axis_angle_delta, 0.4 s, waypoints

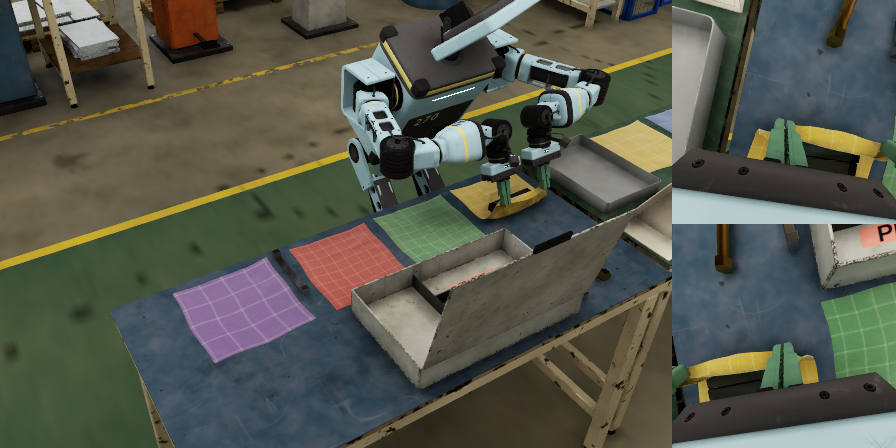R 518 -62 80, 38 1 -93, 0 -100 -1, 2. L 517 94 80, 38 0 -92, -1 -100 0, 2. Base. Camera 1695 -1349 1272, -68 41 -61, 52 85 -1

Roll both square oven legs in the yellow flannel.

right position: -2.5 0.1 -0.2; rotation: 0.04 -1.00 -0.09 5.4; gripper: 0.0
left position: -2.5 0.0 -0.2; rotation: 0.03 -1.00 0.00 5.4; gripper: 0.0
base: 0.0 0.0 0.0
